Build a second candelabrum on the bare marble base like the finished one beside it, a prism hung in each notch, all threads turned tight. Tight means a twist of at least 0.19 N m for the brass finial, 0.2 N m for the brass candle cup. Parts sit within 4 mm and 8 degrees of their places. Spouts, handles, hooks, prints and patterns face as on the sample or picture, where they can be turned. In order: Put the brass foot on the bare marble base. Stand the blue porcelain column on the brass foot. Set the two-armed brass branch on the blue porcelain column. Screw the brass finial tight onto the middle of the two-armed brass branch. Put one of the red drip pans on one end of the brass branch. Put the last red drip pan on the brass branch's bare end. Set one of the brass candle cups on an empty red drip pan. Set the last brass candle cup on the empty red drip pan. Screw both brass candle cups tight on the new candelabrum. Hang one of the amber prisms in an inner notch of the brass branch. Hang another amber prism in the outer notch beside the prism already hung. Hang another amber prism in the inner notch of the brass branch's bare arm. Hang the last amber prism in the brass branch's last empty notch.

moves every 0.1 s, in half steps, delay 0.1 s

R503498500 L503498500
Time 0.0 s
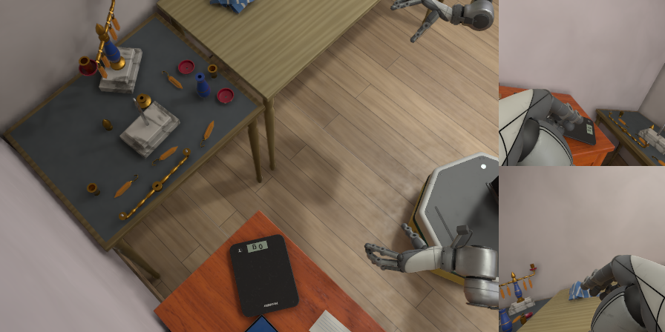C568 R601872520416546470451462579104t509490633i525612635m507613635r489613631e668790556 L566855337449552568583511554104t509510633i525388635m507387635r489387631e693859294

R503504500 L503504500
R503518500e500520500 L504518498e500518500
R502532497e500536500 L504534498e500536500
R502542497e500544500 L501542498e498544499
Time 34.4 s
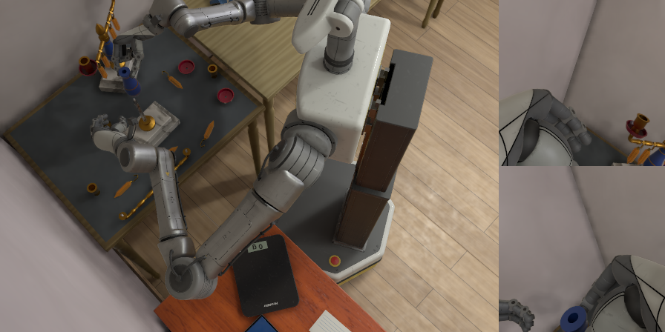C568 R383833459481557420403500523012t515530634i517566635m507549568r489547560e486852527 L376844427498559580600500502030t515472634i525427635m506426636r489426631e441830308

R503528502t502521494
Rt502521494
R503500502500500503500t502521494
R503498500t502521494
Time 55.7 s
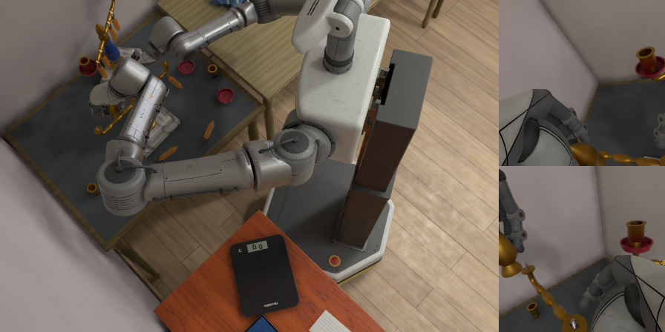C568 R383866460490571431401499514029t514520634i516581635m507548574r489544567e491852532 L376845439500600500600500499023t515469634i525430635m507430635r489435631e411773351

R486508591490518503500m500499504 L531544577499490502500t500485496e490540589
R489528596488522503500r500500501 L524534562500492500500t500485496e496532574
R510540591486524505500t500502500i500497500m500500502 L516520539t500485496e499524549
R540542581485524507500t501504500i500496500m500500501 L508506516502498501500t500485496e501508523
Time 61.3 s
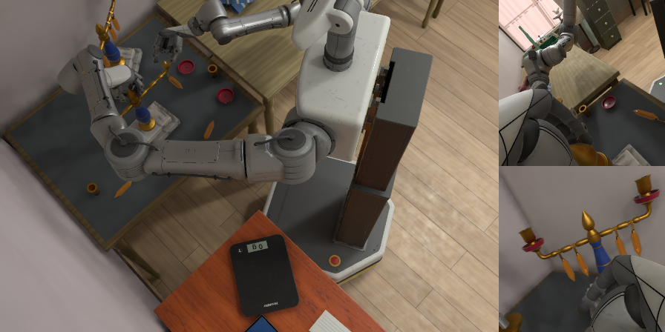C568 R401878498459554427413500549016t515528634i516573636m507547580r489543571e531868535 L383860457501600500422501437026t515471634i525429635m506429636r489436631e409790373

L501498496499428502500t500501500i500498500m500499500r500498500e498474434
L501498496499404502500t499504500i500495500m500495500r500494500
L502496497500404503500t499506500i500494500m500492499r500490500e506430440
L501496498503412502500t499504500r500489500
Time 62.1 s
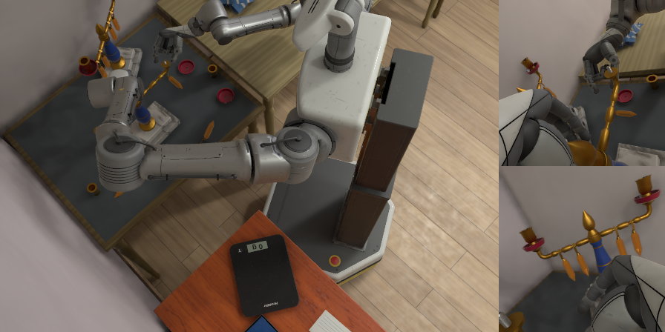C568 R401878498459554427413500549016t515528634i516573636m507547580r489543571e531868535 L383861456500600499508499400038t514476634i525422635m506421635r489422631e411765361

L508500499503456500500e491568454
L507502497502434501500e490608446
L502500497502408501500
L498496499502392501500
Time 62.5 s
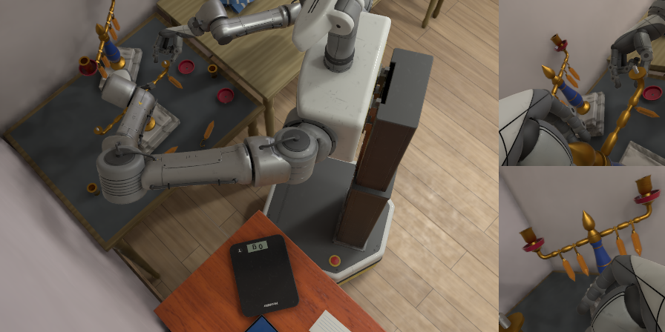C568 R401878497459554427413500549016t515528634i516573636m507547580r489543571e531868535 L384861456501600499544498410038t514477634i525422635m506422635r489422631e410776353

L502496504502388501500i499501500m500501500r500501500
L504498505500388503500t501496500i499505500m500505500r500505500e490532582
L503498502499392502500t501493500i500505500
L502496501497424500500t501491501i500505500m500505500r500505500
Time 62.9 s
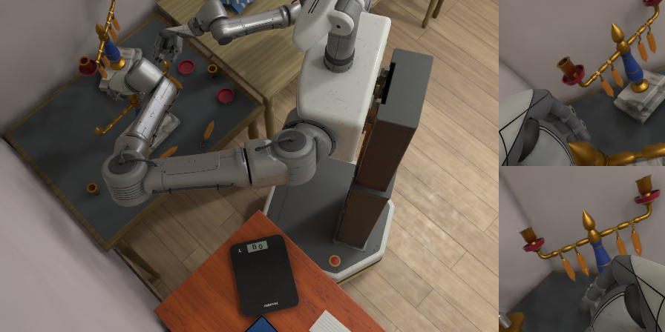C568 R401878498459554427413500549016t515528634i516573636m507547580r489543571e531868535 L383861457501600501596500471036t514476634i525424636m506424635r489423631e409788361

L503498500497464500500t500497500i500505500m500505500r500505500
Lt500501500i500502500m500502500r500505500
L504500495497506500500t501487496i499507498m500503498r500504500
L504500495497542500500t503471490i498515495m500507497e500492470
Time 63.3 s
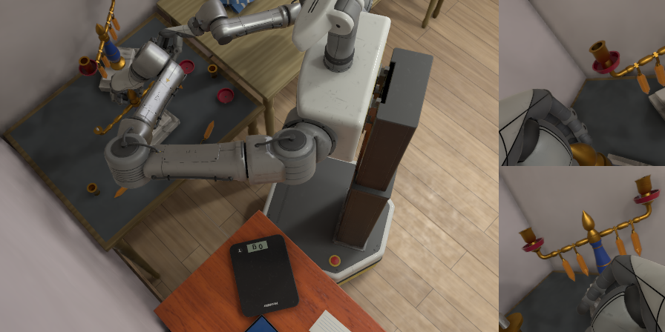C568 R401878498459554427413500549016t515528634i516573636m507547580r489543571e531868535 L383860457500600501600500506026t515471634i525429636m506428636r489430631e408790370

L504498495500584500500t504462483i497522491m500511495e498482432
L502498494501606498500t504464485
Re494498501 L502498494501612498500t504465485i498523492m500513496r500502500e508476424
L502498494501612498500t503467486i498522492
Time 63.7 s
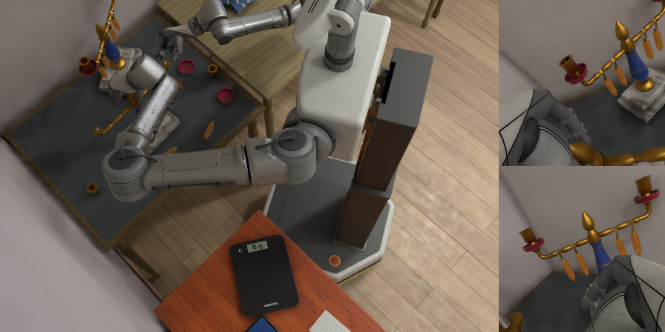C568 R401878498459554427413500549016t515528634i516573636m507547580r489543571e531868535 L383861457500600499585499447022t516467633i524429635m506428635r489433631e409785355

L504500495501612498500t503469487i498521493m500512496e507428487
L502500497503592500500t502473489i498519493m499511496e506406526
L501498498503566500500t502475491i498518494e505420544
L498498499500552500500t501477492i498516495m500510497e501466536
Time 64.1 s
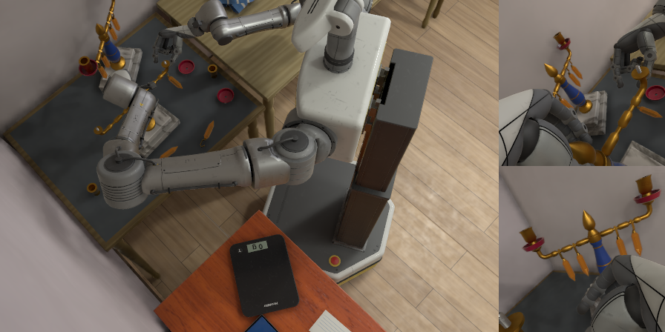C568 R401878497459554427413500549016t515528634i516573636m507547580r489543571e531868535 L383861456500600499533499406021t516466633i526430635m506428635r489434631e410773354

L498498499500548500500t501478492m500509497e495524511
L500498500500556500500t501478492i497515495e489580495
L500498497498574499500t501479493i497514496m500508497e490616500
L500498497498586499500t501479493i498513496
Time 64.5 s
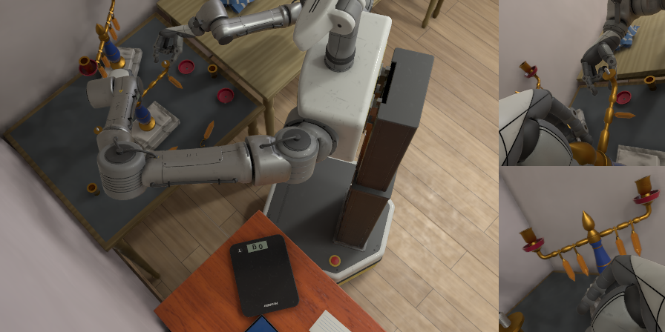C568 R401878498459554427413500549016t515528634i516573636m507547580r489543571e531868535 L383861456499600500495500400022t516468634i526430635m506429635r489434631e410775357

L500498497501598498500t501478493i498514496
L501498498501602498500t501483495i498512497m500507498
L503498500498572499500t500493498i499504499m500503499
L503498500498534499500t500500499i500499500m499500500
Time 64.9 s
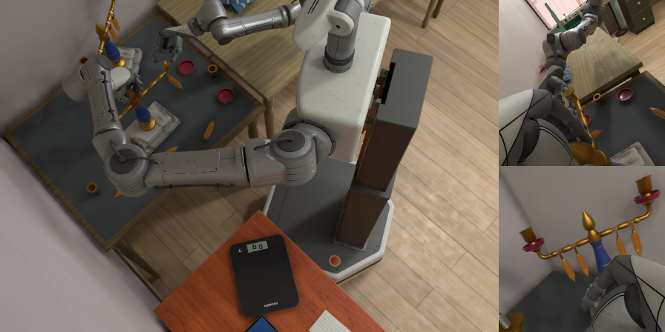C568 R401878498459554427413500549016t515528634i516573636m507547580r489543571e531868535 L383861456500600501432500427022t516467634i525430636m506428635r489434631e409793368

Lt500500499m500499500r500499500
Li500499500m500498500r500498500
Lt500499500i500499500r500498500
L502498497499500502500t500501500i500497500m500497500r500497500
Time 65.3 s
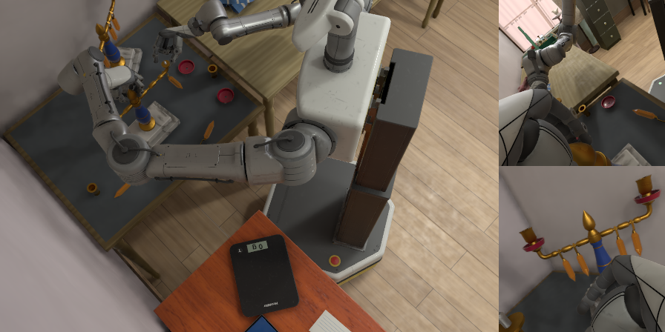C568 R401878497459554427413500549016t515528634i516573636m507547580r489543571e531868535 L383861456500600501422501438026t515470633i525428636m506427635r489433631e409794373

Lt499506500i500494500m500494500r500492500
Lt499508501m500495500r500490500
Lt499505501m500498500r500492500
L501498498500476500500e499492484
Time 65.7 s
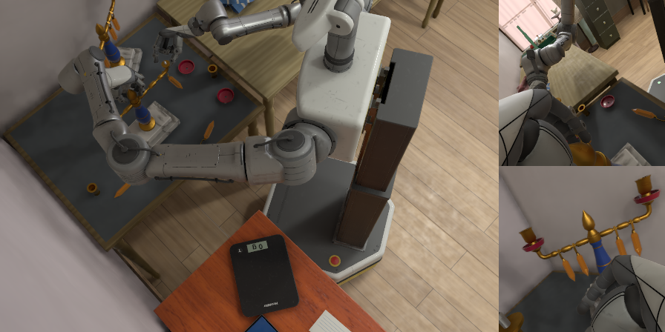C568 R401878498459554427413500549016t515528634i516573636m507547580r489543571e531868535 L383861456500600500421500438038t514476634i525423636m506421635r489424631e409794373

L501498498500430500500
L504498495500402500500e500460411
L505498494502400501500
L504496498502408501500e507422456
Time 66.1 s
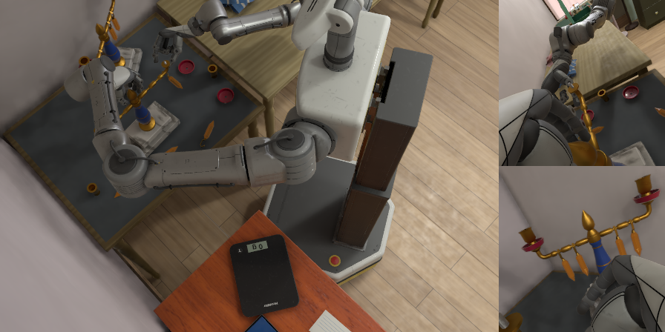C568 R401878498459554426413500549016t515528634i516573636m507547580r489543571e531868535 L383861456500600499454499411039t514477634i525422636m506422635r489422631e409789361

L504496501502422501500
L506496502503434500500
L507498500503440500500e502506480
L510500500502434501500e499580464
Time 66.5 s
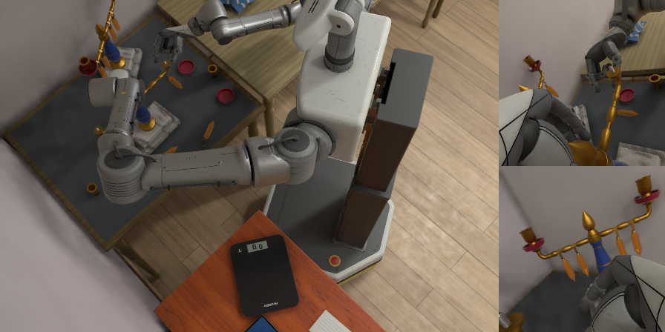C568 R401878498459554427413500549016t515528634i516573636m507547580r489543571e531868535 L383860456500600498512498401039t514477634i525422636m506422635r489422631e410773355

L505502496502414501500e500622470
L500498497503394502500e499594502
L502498501502388504500
L503494507500388503500t501495500i500504500m500503500r500503500
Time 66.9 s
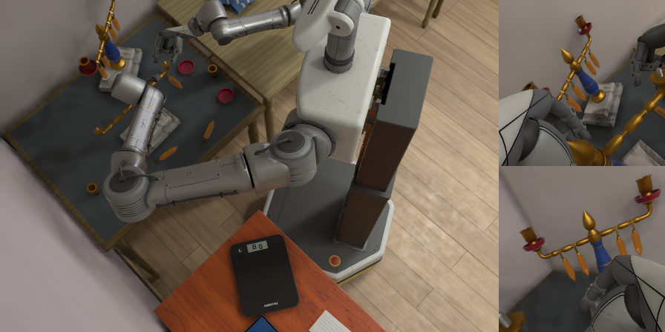C568 R401878497459554427413500549016t515528634i516573636m507547580r489543571e531868535 L383861456501600499568498427039t514477634i525422636m506422635r489422631e410791350

L504498505499386502500t501493500i500506500m500506500r500505500e495534592
L503498502499402502500i500506500r500505500
L503498500498442503500t501495500i500506500m500505500r500505500
L502500497t501496500m500505500r500505500
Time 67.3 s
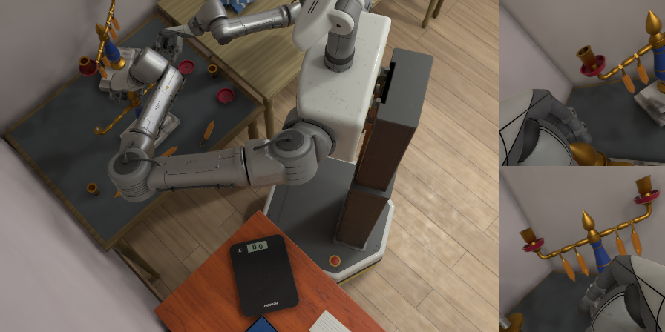C568 R401878498459554427413500549016t515528634i516573636m507547580r489543571e531868535 L383860457501600501600499497028t515471634i525427636m506427635r489426631e409798366

L502498497499500502500t500492498i499505498m500502499r500506500
L504498495500522500500t502478492i498513495m500506497e499492484
L504500495500562500500t503468487i497518493m500509496
L501498496500596500500t503471488e502478422
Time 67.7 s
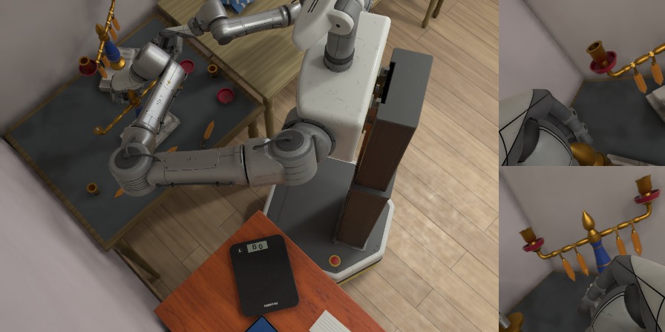C568 R401878498459554427413500549016t515528634i516573636m507547580r489543571e531868535 L383861457500600500600500500023t516468634i525429635m506428635r489433631e409798367

L502496494500610500500t503469487i498519493m500510496
L502498494500612500500t503470487e507462433
L501498496501612498500t502472488
Re496500499 L502498497501606498500t502474489i497518494m500510496e502418494
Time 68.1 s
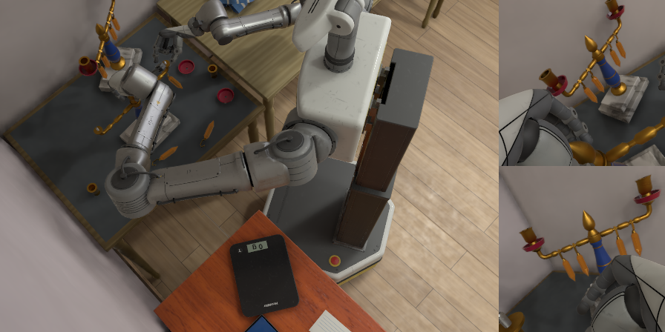C568 R401878497459554427413500549016t515528634i516573636m507547580r489543571e531868535 L384861456500600499573499431021t516466633i526430635m506428635r489433631e410792352

L501498498503588500500t502475491i497517495m500509497
L500496497501570498500t502476491i497516495
L498496499500562500500t502475491e496494529
L500496500500570500500t501477492e493570517
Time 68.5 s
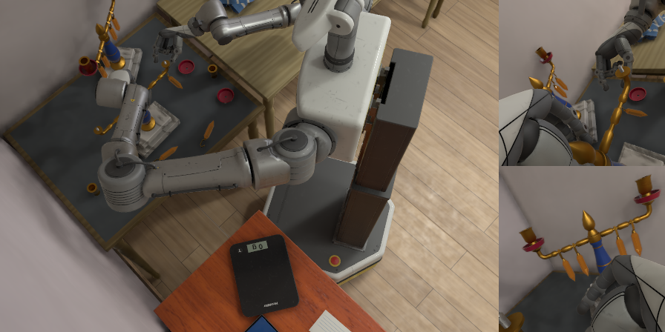C568 R401878498459554427413500549016t515528634i516573636m507547580r489543571e531868535 L383861456500600499514499401021t516466633i526430635m506428635r489433631e410777353

L498496499500582500500t501477491i497515495m500508497e494606525
L500498497501592498500t501477492i498514496m500507498
L501496498500602497500t501478492
L502496501498592499500t500487496i499509497m500505498
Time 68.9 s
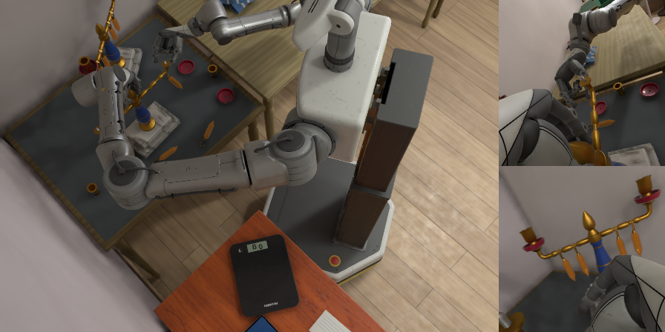C568 R401878497459554427413500549016t515528634i516573636m507547580r489543571e531867535 L383861456499600500457500410022t516466633i525429635m506428635r489433631e409792359

L504496501498556499500t500498499i499502499m500501499
L504496498500522500500t500501500i499500500m500500499r500499500
L504496498500502500500i500499500m500499500
L502498497499478502500t500499500i500499500m500499500r500498500
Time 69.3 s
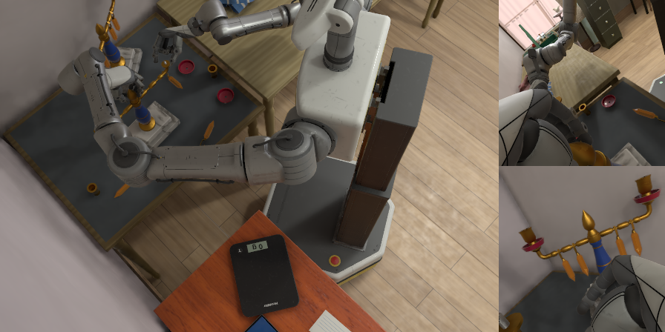C568 R401878498459554427413500549016t515528634i516573636m507547580r489543571e531867535 L383861456500600501422500437025t515469634i525429635m506428635r489433631e409796372

L501498498499436502500t500499500i500498500m500498501r500498500e499486437
L502498497500408500500t500502499i500496500m500496500r500496500
L504496495500404500500t499507500i500494500m500494500r500491500e504456424
L505496496502410501500i499495500m500496500r500491500e504434451
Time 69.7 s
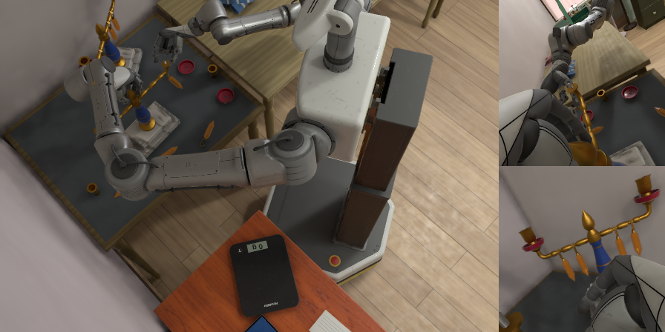C568 R401878498459554427413500549016t515528634i516573636m507547580r489543571e531868535 L383861456500600499461499408030t515471633i526425635m506424635r489429631e409790357

L504498498503418502500i499498500m500499500
L506500499503426500500e505488469
Re497494500 L508498503503430500500e505550469
L506500499502418501500e506594475
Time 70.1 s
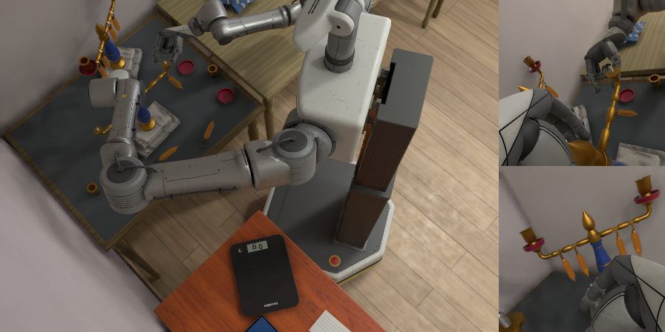C568 R401878498459554427413500549016t515528634i516573636m507547580r489543571e531868535 L383861456500600499513499401039t514477634i525422635m506422635r489421631e410783351

L503500500502402501500
L500498500502390504500
L500496503500388503500
L502496504500388503500t501496500i500504500m500503500r500504500
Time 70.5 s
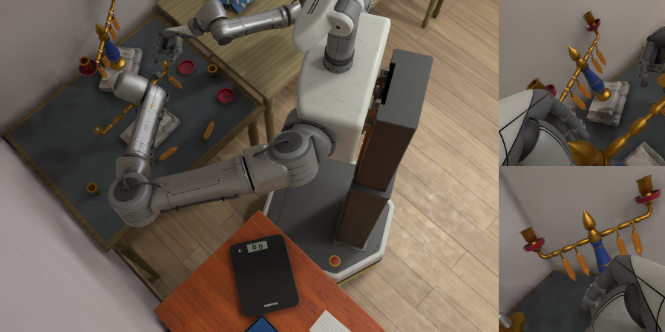C568 R401878497459554427413500549016t515528634i516573636m507547580r489543571e531868535 L383861456501600500573499431039t514477634i525422635m506422635r489421631e411800350

L502498504499388502500t501493500i500507500m500507500r500505500e498536598
L502498501498414503500t501496500i500505500m501509500r500505500
L503498500498456503500t500497500i500505500m501504500r500505500
L502498497t500497500i500499500m500499500r500505500
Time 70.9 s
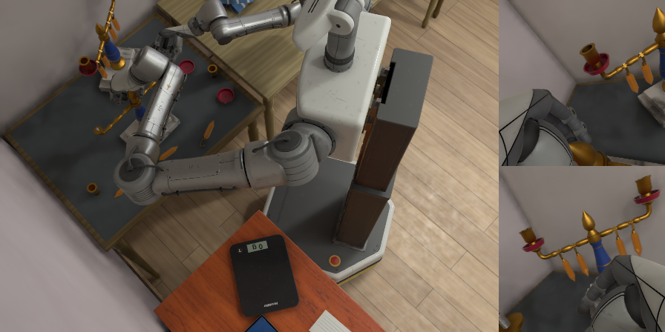C568 R401878498459554427413500549016t515528634i516573636m507547580r489543571e531868535 L383861457500600501600500504028t515471634i525428635m507428636r489427631e411808368

L504498495497502500500i500499500
L502498497497534500500t500497501
L501498496500576500500t500493498i499507498m500503499r500503500e498476432
L502498494501602498500t502478493i499515496m500508498r500502500
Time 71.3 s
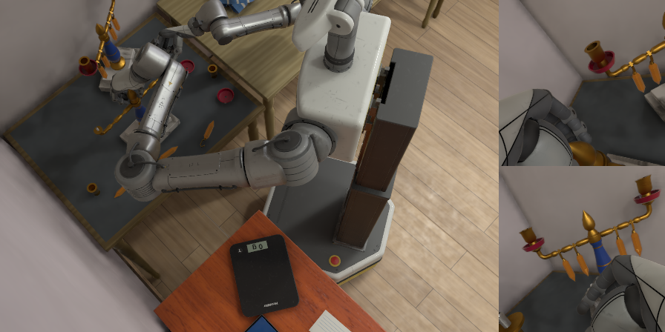C568 R401878498459554427413500549016t515528634i516573636m507547580r489543571e531868535 L383861457500600499600500496027t515469634i525426636m506426635r489431631e411807366

L500498493501610498500t504464484i498522493m500513496
L499496494503610500500t504462482i497523492m500513495e503454438
L501498496503608500500t504463483i497523492m500514495r500501500
L501498496501602498500t504466484i497522492m499513495r500502500e496426492
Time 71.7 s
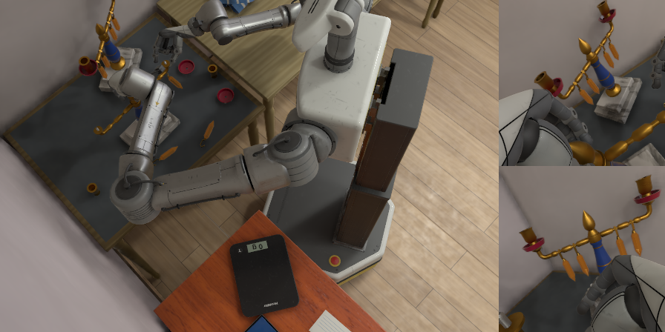C568 R401878497459554427413500549016t515528634i516573636m507547580r489543571e531868535 L384861457500600499568499427021t516466633i525430635m507428635r489433631e411799350

L500496497501588498500t503469487i498520493m499513496
L497496498502578501500t502473489i498518494m500512496
L498496499502578501500t502475491i498516495m500510497e493516537
L498496499500584500500t501478492i497515496e494558545
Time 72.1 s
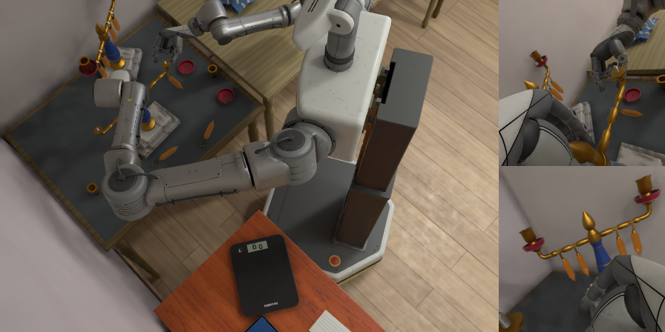C568 R401878498459554427413500549016t515528634i516573636m507547580r489543571e531867535 L383861456500600499507499400021t516466633i526430635m506428635r489435631e410786350

L498496499500592497500t501481493i497513496m500509497
L500496500500600497500t501483494i498512496m500508497
L502496501500598500500t500488496i499509497m500506498
L502496501500566500500t500496499i500502499m500502499
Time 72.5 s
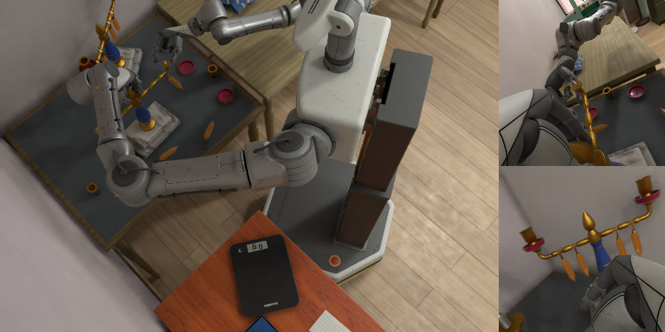C568 R401878497459554427413500549016t515528634i516573636m507547580r489543571e531868535 L383861456500600500444500417022t516466633i525429635m506427635r489435631e409797363

L503496500498530499500t500499500i500499500m500499500
Lt500499500r500499500
L503496500500502500500t500499500i500499500m500499500r500498500
Lt500500499i500499500m500499500r500498500
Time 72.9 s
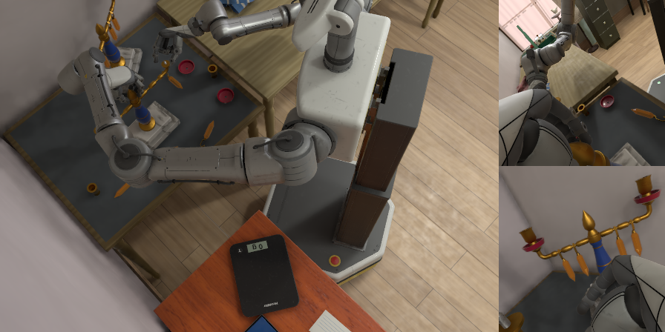C568 R401878498459554427413500549016t515528634i516573636m507547580r489543571e531868535 L383861456500600500421500438025t515469634i525428635m506426635r489435631e409799372

Lt500502499i500496500m500496500r500496500
Lt499508500i500494500m500493500r500491500
Lt499509500m500495500r500489500
L502498497500498500500t499506501i500498500m500499500
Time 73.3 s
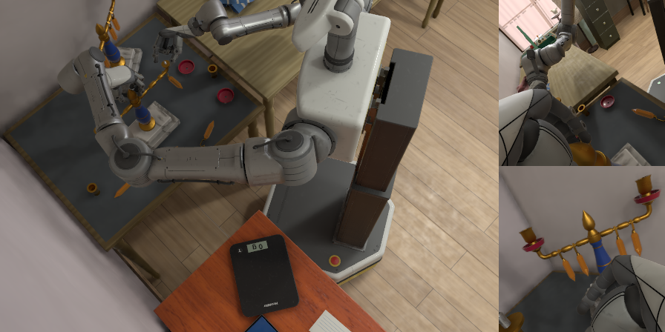C568 R401878498459554427413500549016t515528634i516573636m507547580r489543571e531868535 L383861456500600500421500438036t515474634i525423635m506421636r489427631e409799373

L502498497500466500500t500501500m500502500e499494467
L502500497499422502500
L502498494500402503500t500499500
L505498494502404501500e506466418
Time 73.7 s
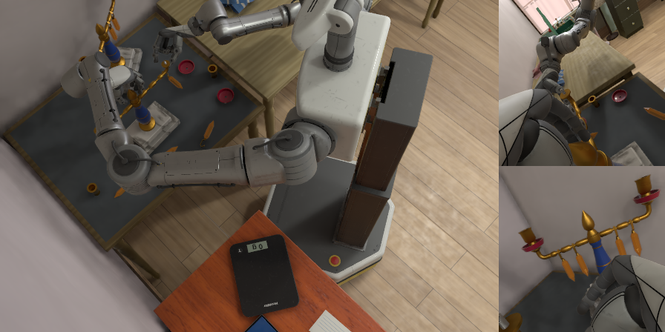C568 R401878498459554426413500549016t515528634i516573636m507547580r489543571e531868535 L382861457500600499441499419039t514477634i525422635m506422635r489421631e409797364

L505498496503410500500
L504498501503416500500e506486457
L508500503503420500500e510542463
L507500500502414501500e512578474
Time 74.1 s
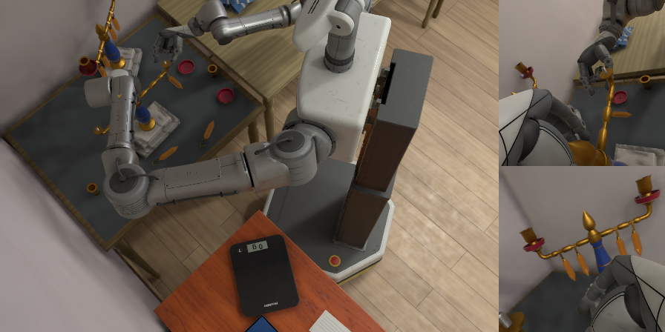C568 R401878498459554427413500549016t515528634i516573636m507547580r489543571e531868535 L383861456500600498505498400039t514477634i525422635m506422635r489421631e410790351

L504498498502404504500
L503498500502394504500
L503498502502390501500
L502498504500388503500t500498500i500503500m500503500r500503500
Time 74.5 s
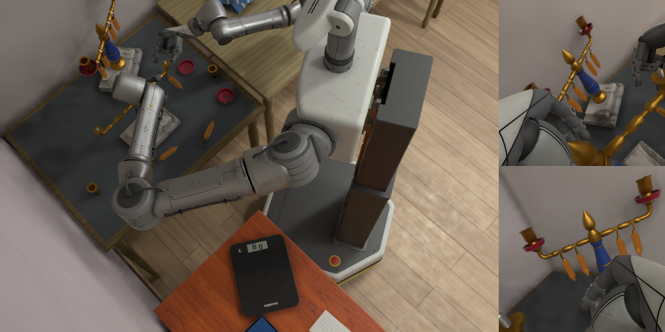C568 R401878497459554427413500549016t515528634i516573636m507547580r489543571e531868535 L383861456501600500575499434039t514477634i525422635m506422635r489421631e412808352

L500498503500386503500t501494500i500506500m500505500r500506500
L502498501499402502500t501491500i500505500m500505500e502528593
L503498500498442503500t501496500i500505500m501505500r500505500
L504498498498478503500t500497500i500505500m501505500r500505500
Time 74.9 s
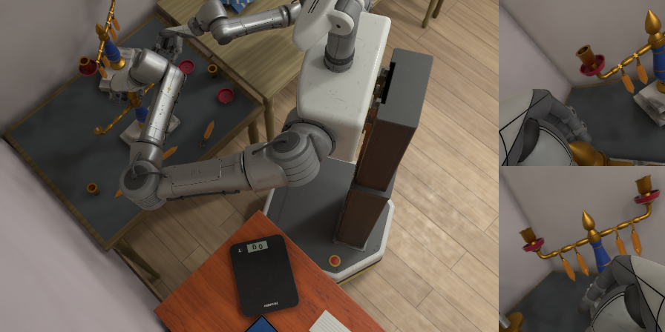C568 R401878498459554427413500549016t515528634i516573636m507547580r489543571e531868535 L383861457501600501600499501027t515470634i525427635m506427636r489427631e412814368

L502498497497498500500t500497499i499502499m500502499r500505500
L502498497498522499500t502480494i498511497m499506497r500504500
L502498497500564500500t504465486i497519493m499511495
L502498494500596500500t504461482i498523491m500513495e498470414
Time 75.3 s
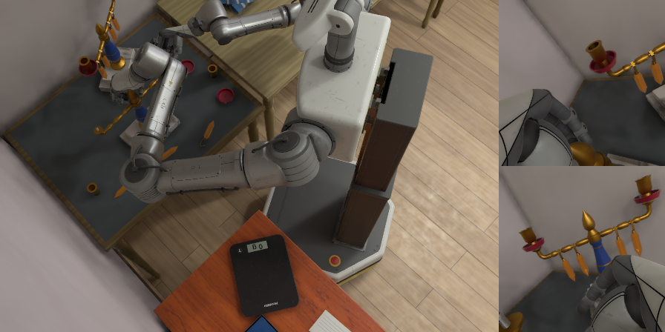C568 R401878498459554427413500549016t515528634i516573636m507547580r489543571e531868535 L383861457500600500600500493023t516467633i525429635m506428635r489433631e412813363

L502498494500610500500t504462482i498523491m500513495
L501498496501612498500t504464484i497522492r500501500
L501498496501612498500t503467486i496520493e499444447
L501498496501608498500t502470488i497519494m500512496e493424475
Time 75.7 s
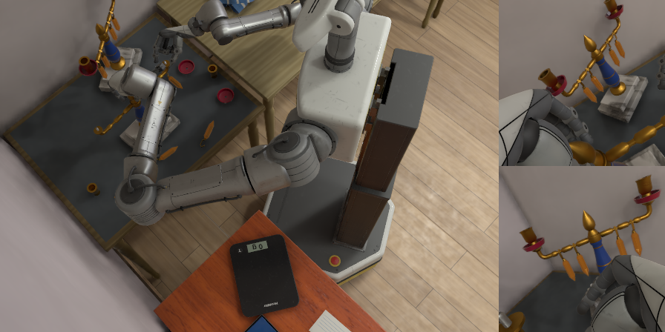C568 R401878497459554427413500549016t515528634i516573636m507547580r489543571e531868535 L384861457500600498572499431021t516466633i526430635m506428635r489433631e412807351

L501498496503598500500t502474490i498517495m500511497
L500498497503588500500t501476491i498515495m500510497
L498498499501586498500t501479493i498514496m500509497
L498498499500586500500t500481494i498513496e493540557
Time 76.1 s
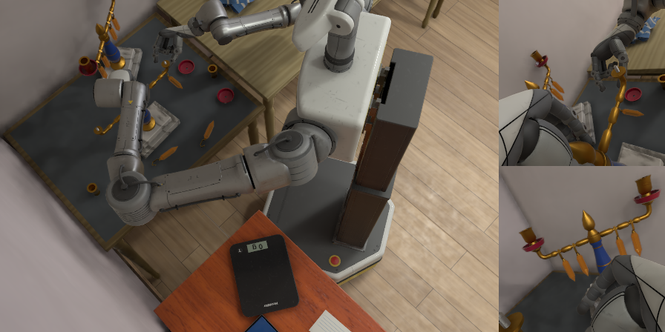C568 R401878498459554427413500549016t515528634i516573636m507547580r489543571e531868535 L383861456499600499507499400021t516466633i525429635m506428636r489434631e411793349

L498498499500592500500t500482494i498512496m500508497
L500498497500600497500t500481494
L503498500500596497500t500488497i499508498m500505499
L503496500498562499500t500497500i500502500m500502500
